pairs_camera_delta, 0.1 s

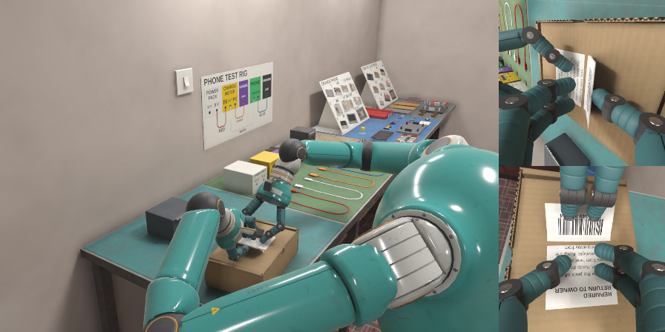R 19 173 1062, -40 90 -19, -89 -33 33, 23, tips 0 -19 145, 12 21 147, -12 20 146. L -7 179 1004, 33 40 85, -29 90 -31, 16, tips 0 18 146, 12 -14 147, -12 -14 146. Base. Camera 630, -1 -93 -35

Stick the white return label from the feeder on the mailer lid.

R: position x=+1 y=+5 z=+4 rotation rx=+0.2 ry=+0.5 rz=-0.5 grip=+1 thumb thumb_x=+0 thumb_y=-2 thumb_z=+1 index index_x=+0 index_y=+0 index_z=+0 middle middle_x=+0 middle_y=+0 middle_z=+0 | L: position x=-3 y=+2 z=-2 rotation rx=-0.1 ry=-0.2 rz=+0.1 grip=-2 thumb thumb_x=+0 thumb_y=-2 thumb_z=-1 index index_x=+0 index_y=+0 index_z=+0 middle middle_x=+0 middle_y=+0 middle_z=+0
